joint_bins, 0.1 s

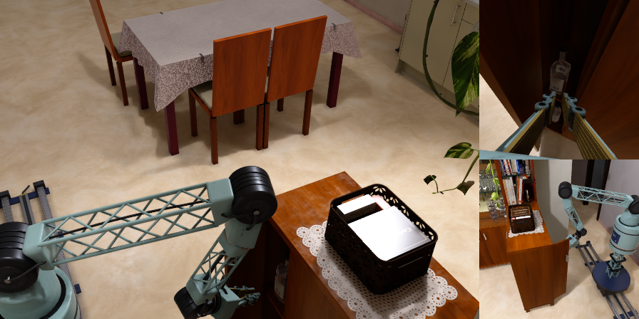R joints 17 75 134 -26 -77 -16, 719 -62 773, 76 21 -61, 27 -96 0, 17. Torso joints 265. Camera 166 -1056 2344, 35 69 -63, 89 -45 0

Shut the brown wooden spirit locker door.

126 134 134 136 117 126 19 128
